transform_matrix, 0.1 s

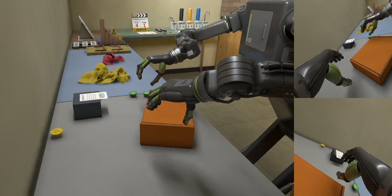R 544 31 154, 49 14 -86, 87 -2 49, 42, tips 15 18 124, 21 74 125, 4 76 125, -12 77 122, -28 79 109. L 491 362 177, 12 -37 -92, -77 56 -32, 77, tips 15 -1 125, 21 -93 125, 4 -93 125, -13 -94 122, -27 -95 107. Base. Camera 583 891 454, -4 -91 -41, -100 5 0
right matrix: -0.054 0.872 0.487 0.544 0.990 -0.018 0.142 0.031 0.132 0.490 -0.862 0.154; gripper: 0.042; thumb: 0.015 0.018 0.124; index: 0.021 0.074 0.125; middle: 0.004 0.076 0.125; ring: -0.012 0.077 0.122; little: -0.028 0.079 0.109
left matrix: -0.630 -0.768 0.118 0.491 -0.746 0.556 -0.366 0.362 0.216 -0.319 -0.923 0.177; gripper: 0.077; thumb: 0.015 -0.001 0.125; index: 0.021 -0.093 0.125; middle: 0.004 -0.093 0.125; ring: -0.013 -0.094 0.122; little: -0.027 -0.095 0.107
base: 0.000 0.000 0.000

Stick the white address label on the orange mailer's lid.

right matrix: -0.100 0.817 0.568 0.593 0.991 0.029 0.134 0.019 0.093 0.576 -0.812 0.142; gripper: 0.044; thumb: 0.015 0.017 0.124; index: 0.021 0.077 0.125; ring: -0.012 0.076 0.122
left matrix: -0.630 -0.768 0.118 0.492 -0.746 0.556 -0.366 0.362 0.216 -0.318 -0.923 0.177; gripper: 0.078; thumb: 0.015 0.000 0.125; ring: -0.012 -0.093 0.122
